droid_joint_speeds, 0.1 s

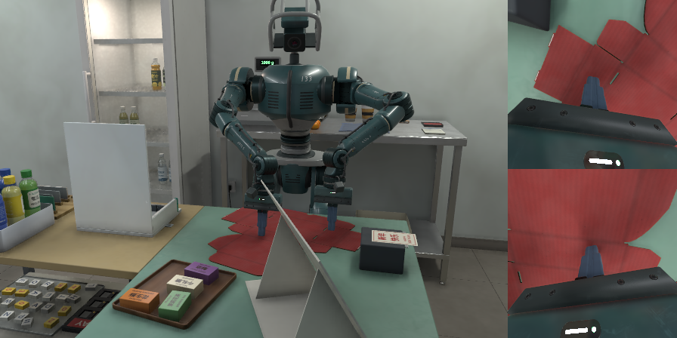R joints 80 -2 -115 47 90 -60 53, 582 -11 16, 17 -2 -99, 0 -100 2, 0. L joints 86 34 -114 80 83 -57 51, 549 200 40, 17 -1 -98, -1 -100 1, 0. Torso joints 431. Base. Camera 1801 267 559, -94 -23 -26, -24 97 -1

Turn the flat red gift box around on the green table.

[0.03, 0.02, 0.00, 0.06, -0.01, -0.01, 0.04, 1.00, -0.18, -0.12, 0.02, -0.26, -0.02, 0.11, -0.09, 1.00, 0.001, 0.000, 0.000, 0.00]
